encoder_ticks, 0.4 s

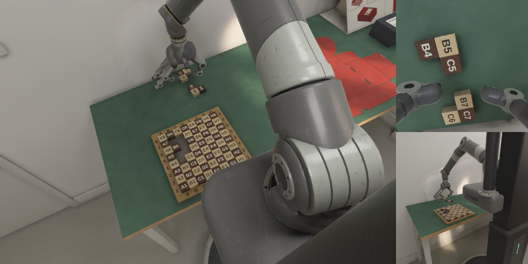R joints 8 61 20 76 -36 54 -80, 712 59 54, 0 3 -100, 12 99 3, 47, tips 0 -36 158, 30 125 157, 0 34 160, -30 125 156. Torso joints 818. Base. Camera -39 189 775, 55 -10 -83, -34 -93 -12
2137,2747,2273,2916,1637,2659,1142,47,0,-36,158,30,125,157,0,34,160,-30,125,156,818,0,0,2048

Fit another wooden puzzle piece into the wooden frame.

2122,2845,2293,2741,1586,2754,930,48,0,-36,157,30,126,156,0,34,160,-30,125,157,818,0,0,2048
